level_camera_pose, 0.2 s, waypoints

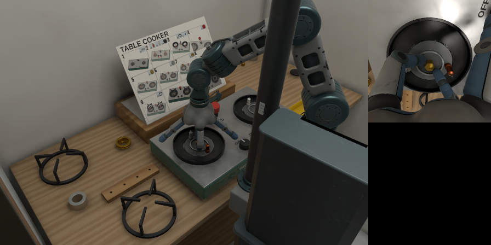R 35 731 782, 0 100 0, 4 0 -100, 28, tips 0 -23 157, 121 0 140, 0 24 158, -123 0 139. Base. Camera 832, -1 64 77, 100 2 0
R509683445500600500504500400028t500500500i500500500m500500500r500500500 B500500500

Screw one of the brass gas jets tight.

R509683446500600500515500401029t500499500i502500498r499500499
